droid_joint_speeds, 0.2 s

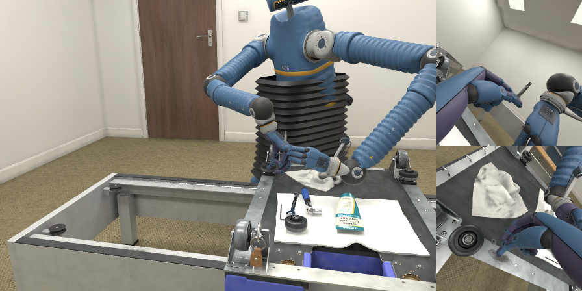R joints 87 -18 -90 66 84 -71 -44, 568 452 56, 14 -21 -97, -57 78 -25, 18, tips 15 25 144, 24 58 142, 6 58 142, -8 31 70. L joints 31 86 -57 97 55 64 94, 599 556 167, 31 -94 10, -88 -33 -35, 0, tips 19 -31 144, 16 -52 143, 7 -37 66, -10 -36 57. Torso joints 114. Camera 1417 1496 517, -49 -83 -27, -86 51 -2

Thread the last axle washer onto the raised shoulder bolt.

[0.02, -0.09, -0.03, -0.11, 0.06, -0.17, -0.40, 0.85, 0.000, 0.000, 0.000, 0.000, 0.000, 0.000, 0.000, 0.000, 0.000, 0.000, 0.000, 0.000, 0.00, 0.00, 0.00, 0.00, 0.00, 0.00, 0.00, 1.00, -0.010, 0.001, 0.003, 0.000, 0.000, 0.000, 0.000, 0.000, 0.000, 0.000, 0.000, 0.000, 0.000]
